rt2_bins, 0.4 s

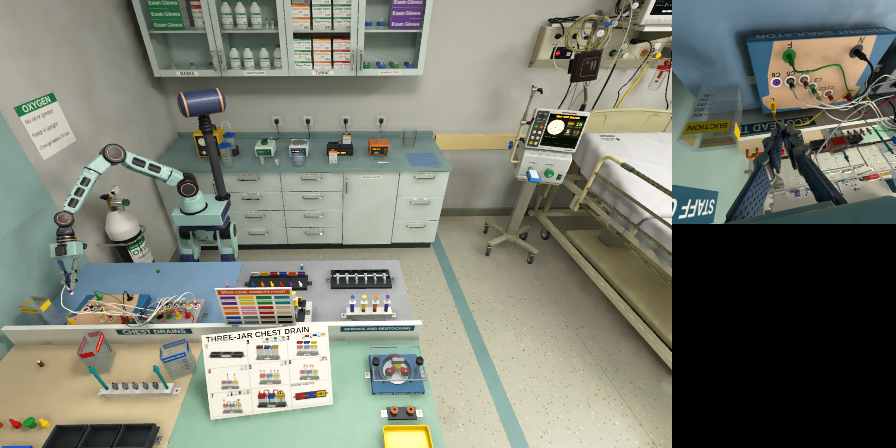R 631 -315 1034, 63 12 -77, -21 98 -1, 10. Base. Camera 1607 794 2056, -81 1 -59, 1 100 0

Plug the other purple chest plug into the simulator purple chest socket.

0 117 129 78 128 128 128 244 128 128 128
